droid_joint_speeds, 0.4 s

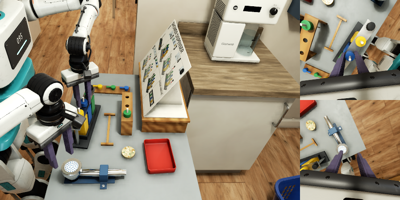R joints 119 80 -107 133 -79 95 88, 314 -321 1013, 0 0 -100, -59 -81 0, 50. L joints 103 10 -100 109 100 -78 -139, 337 -17 959, 0 0 -100, -82 -57 0, 32. Torso joints 385. Base. Camera 481 -769 1638, 13 75 -65, 99 -8 10

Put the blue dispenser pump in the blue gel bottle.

[0.00, 0.00, 0.00, 0.00, 0.00, 0.00, 0.00, 0.61, 0.01, -0.01, -0.01, 0.00, 0.00, 0.01, -0.32, 0.63, 0.000, 0.000, 0.000, 0.000]
